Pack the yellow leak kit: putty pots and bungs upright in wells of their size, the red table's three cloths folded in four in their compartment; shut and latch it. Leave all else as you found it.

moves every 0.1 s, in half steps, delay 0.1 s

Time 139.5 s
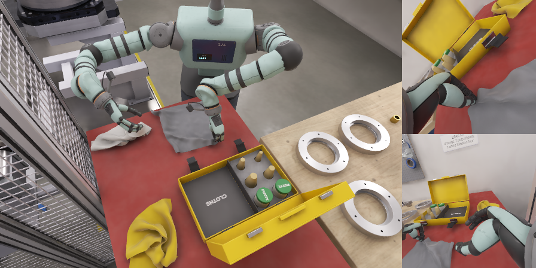C554 R451658384581557514517500401040t513513604i518566605m504566605e390653469 L520691390500600500450500587000t510462604i516460605m504460605e574612420

L504470501
L502476501t503497499i501502500m500500499
L501482503
L501486503i501502499
L501490503t502500500i500501500m500500499
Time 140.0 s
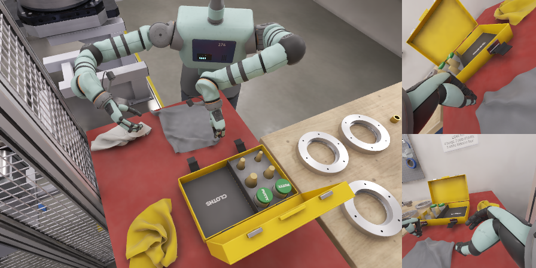C554 R451658384581557514517500401040t513513604i518566605m504566605e390653469 L520685389500600500450500587000t511462604i517459605m503459605e575608421

Li501500500m500499500
Lt501500499i501499500
hold
Lt501500499i500499500
Lt501499499i500499500
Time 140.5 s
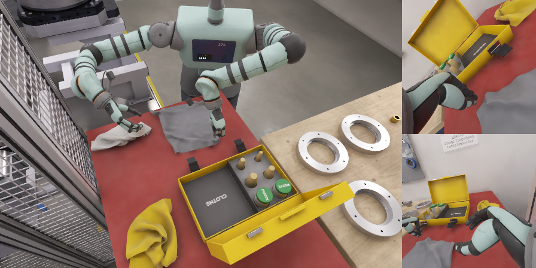C554 R451658384581557514517500401040t513513604i518566605m504566605e390653469 L520684389500600500450500587000t511464604i518460605m503458605e575608421

Lt501498499m500501500
Lt501497499
Li501499500
hold
Lt501498499i501498500
hold
Lt500498499
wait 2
Lt500501500i501495502m499497501
Lt500513501i502485503m499487502
Lt500526501i503470503m499476502
Lt500528500i501473501m500477500
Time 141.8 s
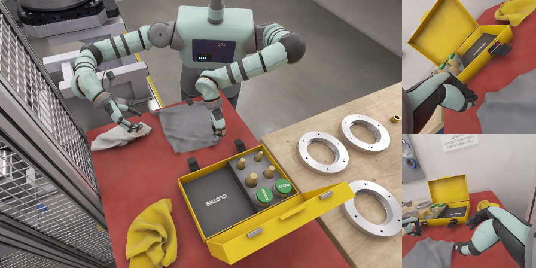C554 R451658384581557514517500401040t513513604i518566605m504566605e390653469 L520684390500600500450500587004t511469604i520454607m502452606e575608421

Lt501520500i500478499m501486499
Li498488497m501490498
Lt501503500i498495498
hold
hold
